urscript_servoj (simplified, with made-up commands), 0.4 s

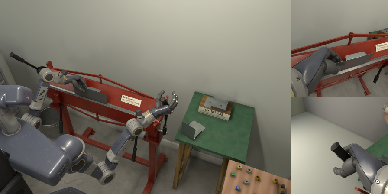R joints 25 29 4 107 -8 -29 103, 561 -458 1073, 94 9 33, 8 -100 5, 40, tips 14 20 124, 21 74 125, 4 74 125, -13 75 121, -27 77 109. L joints 14 48 -19 95 39 -91 37, 571 75 895, 0 -61 -80, -100 0 0, 1, tips 15 -40 125, 21 -58 125, 4 -54 126, -13 -54 122, -28 -54 110. Torso joints 408. Base. Camera -338 -725 1945, 66 29 -69, 40 -92 0
right: servoj([0.4383, 0.5032, 0.0750, 1.8755, -0.1401, -0.5045, 1.8060])
right: rq_move(150)
right: set_thumb([0.014, 0.020, 0.124])
right: set_index([0.021, 0.074, 0.125])
right: set_middle([0.004, 0.074, 0.125])
right: set_ring([-0.013, 0.075, 0.121])
right: set_little([-0.027, 0.077, 0.109])
left: servoj([0.2439, 0.8318, -0.3262, 1.6652, 0.6804, -1.5904, 0.6423])
left: rq_move(252)
left: set_thumb([0.015, -0.040, 0.125])
left: set_index([0.021, -0.058, 0.125])
left: set_middle([0.004, -0.054, 0.126])
left: set_ring([-0.013, -0.054, 0.122])
left: set_little([-0.028, -0.054, 0.110])
set_torso([0.408])
set_base([0.000, 0.000, 0.0000])

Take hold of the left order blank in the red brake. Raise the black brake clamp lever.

right: servoj([0.4108, 0.6052, 0.0723, 1.8132, -0.1724, -0.5889, 1.7954])
right: set_index([0.021, 0.073, 0.125])
left: servoj([0.2444, 0.8319, -0.3259, 1.6650, 0.6811, -1.5918, 0.6422])
left: rq_move(255)
left: set_thumb([0.015, -0.048, 0.123])
left: set_index([0.021, -0.053, 0.124])
left: set_middle([0.004, -0.051, 0.125])
left: set_ring([-0.012, -0.051, 0.121])
left: set_little([-0.027, -0.051, 0.109])
set_base([0.000, 0.000, -0.0002])
